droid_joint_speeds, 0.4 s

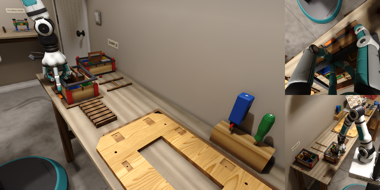R joints 28 20 143 3 14 -22, 354 -154 98, 6 -2 -100, 98 -17 6, 11, tips 0 -13 132, 89 -29 145, 7 11 131, -7 11 132, -93 -30 144. Torso joints 798. Base. Camera 19 -942 484, 68 53 -51, 64 -77 7

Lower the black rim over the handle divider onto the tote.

[0.01, 0.03, -0.01, 0.01, -0.02, -0.01, 1.00, 0.000, 0.000, 0.000, 0.000, 0.000, 0.000, 0.000, 0.000, 0.000, 0.000, 0.000, 0.000, 0.000, 0.000, 0.000, 0.000, 0.000, 0.000, 0.000]
